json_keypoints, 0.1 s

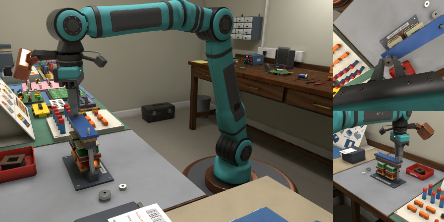R 794 -98 157, 0 0 -100, 61 80 1, 25. Base. Camera 1139 605 390, -68 -67 -31, -70 71 1
{"arm": {"points": [793.5, -98.0, 277.3, 780.2, -115.6, 157.2, 807.6, -79.5, 157.4]}, "base": [0.0, 0.0, 0.000]}

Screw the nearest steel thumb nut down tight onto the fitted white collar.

{"arm": {"points": [794.0, -97.5, 277.0, 773.9, -103.9, 157.1, 813.2, -91.7, 156.9]}, "base": [-0.1, 0.0, 0.000]}
